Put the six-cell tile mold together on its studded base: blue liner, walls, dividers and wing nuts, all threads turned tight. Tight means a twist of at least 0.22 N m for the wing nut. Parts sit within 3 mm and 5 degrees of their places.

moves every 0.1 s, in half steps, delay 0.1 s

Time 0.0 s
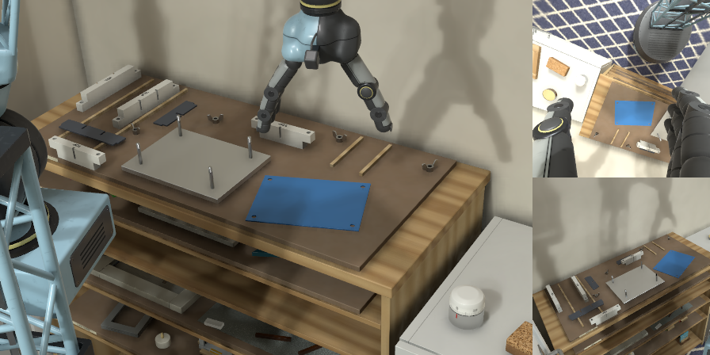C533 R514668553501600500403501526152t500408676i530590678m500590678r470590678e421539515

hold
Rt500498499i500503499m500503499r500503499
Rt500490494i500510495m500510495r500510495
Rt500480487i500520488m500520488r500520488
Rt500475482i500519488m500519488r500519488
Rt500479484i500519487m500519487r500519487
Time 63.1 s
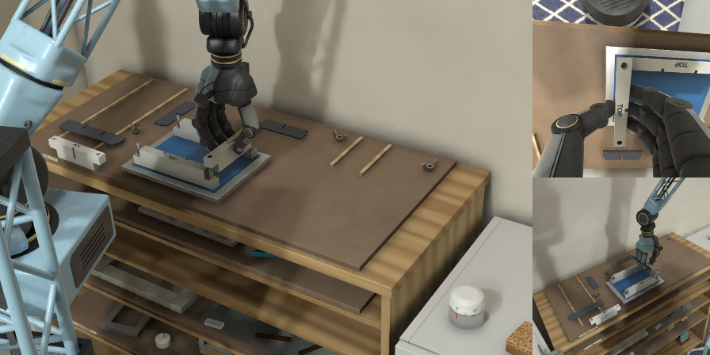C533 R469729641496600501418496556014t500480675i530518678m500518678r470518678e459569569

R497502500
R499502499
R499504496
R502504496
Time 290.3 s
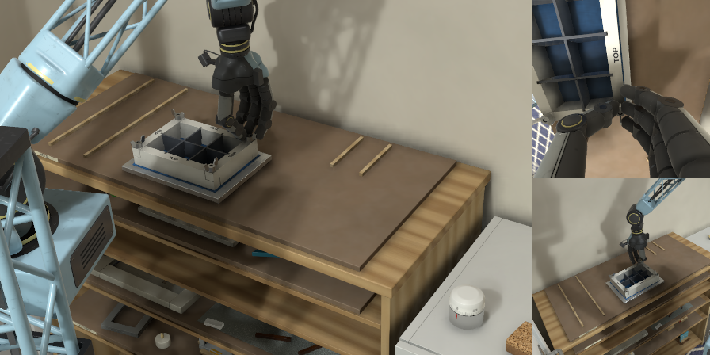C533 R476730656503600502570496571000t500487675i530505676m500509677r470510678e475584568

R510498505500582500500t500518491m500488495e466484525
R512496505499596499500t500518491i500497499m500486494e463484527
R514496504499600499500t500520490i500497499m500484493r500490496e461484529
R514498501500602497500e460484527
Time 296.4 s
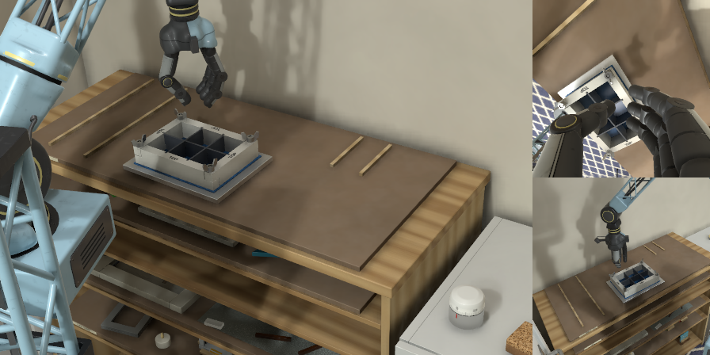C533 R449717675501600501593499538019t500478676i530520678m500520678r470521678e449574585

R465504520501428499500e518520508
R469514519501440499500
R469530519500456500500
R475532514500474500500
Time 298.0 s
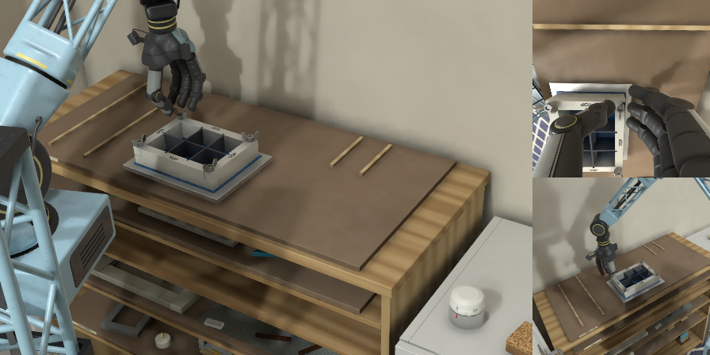C533 R437727683502600502561497579019t500478676i530520678m500520678r470521678e451584595

R500508500501504499500t500505500i500496500m500495500r500494500
R501500499500506500500i500496500r500494499
R500498500500506500500t500505500i500495500m500495500r500494499
R501500501500508500500t500505500i500496500m500495500r500495500
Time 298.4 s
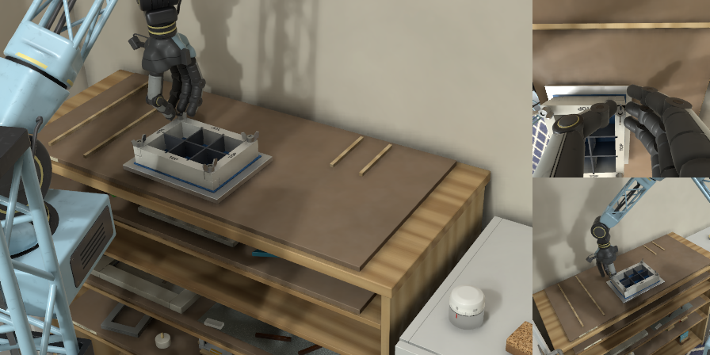C533 R437730684502600503563497578011t500482676i530517678m500516678r470515678e450585596

R500498500500510500500t500505500i500495500m500495500r500496500
R500500500500510500500t500505500i500495500m500495500r500496500e501502499
R501500501500512500500t500499500i500495500m500495500r500499500
R503500503500518500500i500495500m500496500
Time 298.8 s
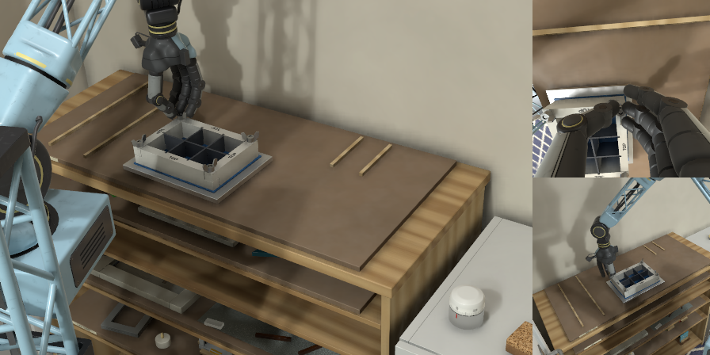C533 R437730684502600502568497573001t500486676i530511678m500511678r470512679e450585596

R503500503500524500500t500511495i500497498m500496498r500494497
R505500503500546500500t500521490i500493496m500493496r500489495
R508500503500576500500t500528486i500491495m500490495r500485494
R512498505501594499500t500524488m500488494e459488514
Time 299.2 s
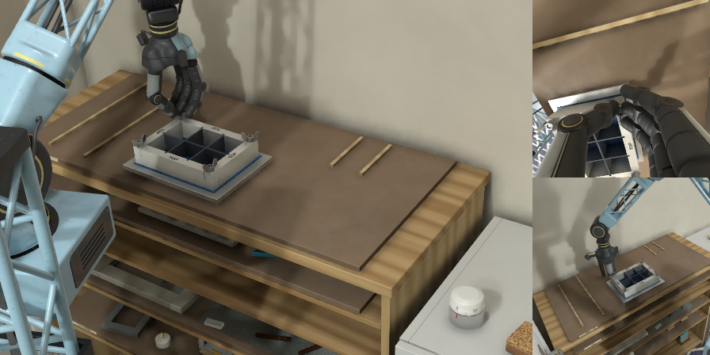C533 R438730684502600502582497558000t500488675i530505676m500509678r470510678e447584597

R514498504500600497500m500484493r500490496e459488514
R514496501499600499500i500498499m500482492e459490514
R514496498500602500500e458490513
R514496495500602500500e460490512
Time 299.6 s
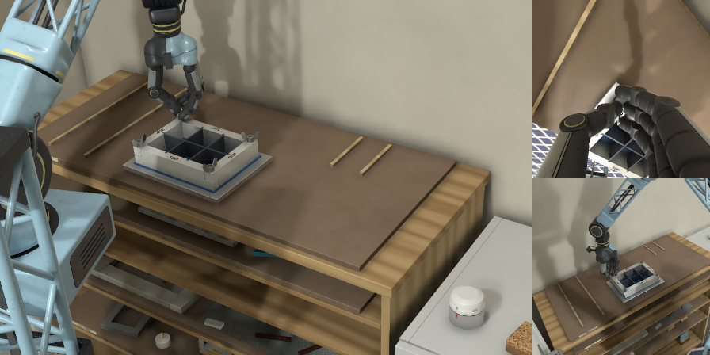C533 R440730685503600500600497491000t500491674i530499673m500511678r470506677e439582600

R513496494499600499500e461490510
R512498492499600499500e461492510
R512496489500602497500e461490508
R509496486499602499500
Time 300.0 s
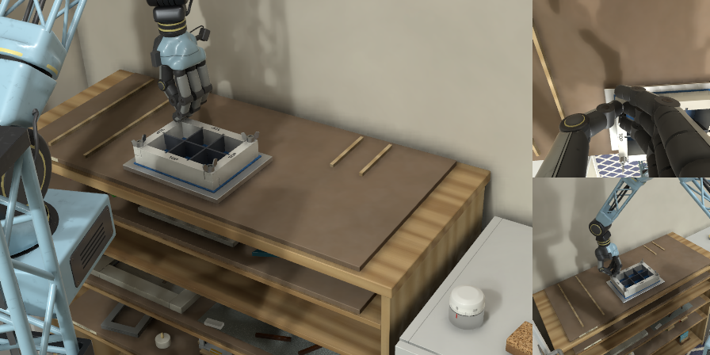C533 R442730684502600498568497426000t500491675i530498673m500511678r470507677e430580603

R508496485500600500500
R505498488500576500500
R505498490499538499500m500484493r500486494
R503498495499510499500
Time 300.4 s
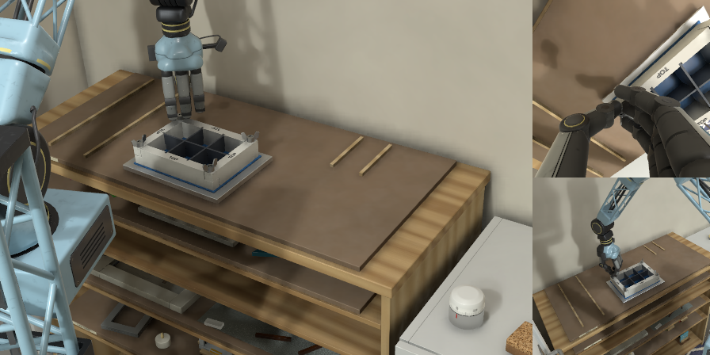C533 R443730682500600497507497400000t500490675i530498673m500510678r470511678e423579604

R503498495
hold
R503498492500514500500
R502498490500536500500e464496508
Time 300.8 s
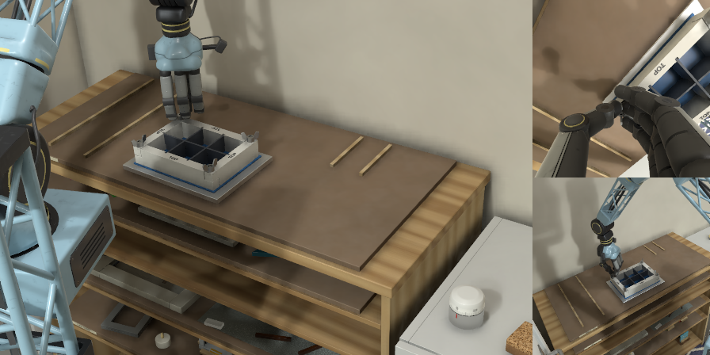C533 R443730682500600497503497400000t500489675i530498673m500510678r470511678e422579604

R502498487499548499500e442498513
R501498489499548499500e431500518
R501498489500542500500e428504518
R501498492500526500500e448504514
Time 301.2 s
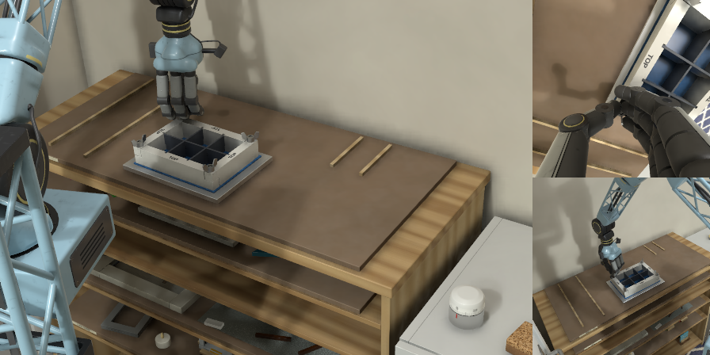C533 R443730681499600497476497403000t500488676i530498673m500509678r470512679e413578607

Rm500487494r500481492
R502500493499504499500
hold
hold
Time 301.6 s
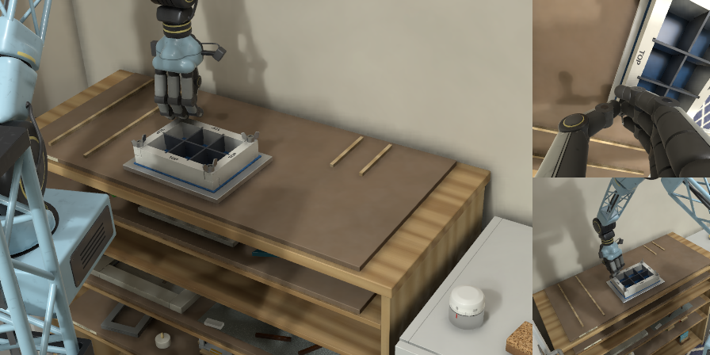C533 R443730680499600497465497406000t500488676i530498673m500509678r470514679e407579608

R502500493500500500500t500517492m500491496r500486495
R502500493500496500500t500505498m500497499r500496499e490502504
R502500493499494499500t500499500m500501500r500501500e483504505
R502500496499494499500i500501500e484504506
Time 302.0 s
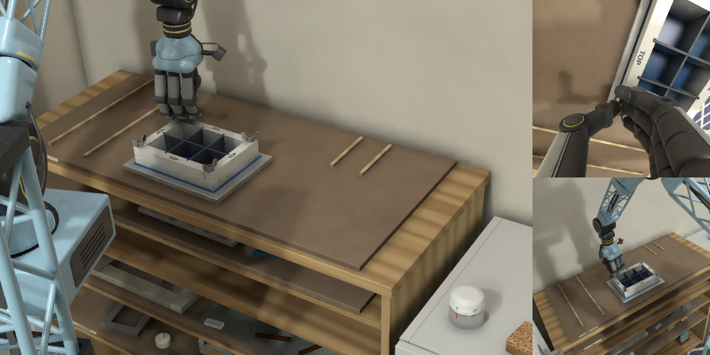C533 R443730680499600497467497406000t500487676i530498673m500509678r470513679e406579609

R502502496500494500500t500500499i500502500m500501500r500502500e488504505
R502502496500492500500t500500499m500501500e488504505
R500500497500490500500t500498499i500504500m500504500r500504500e488504505
R500498500500490500500t500494500i500512503m500508500r500506500e490502504
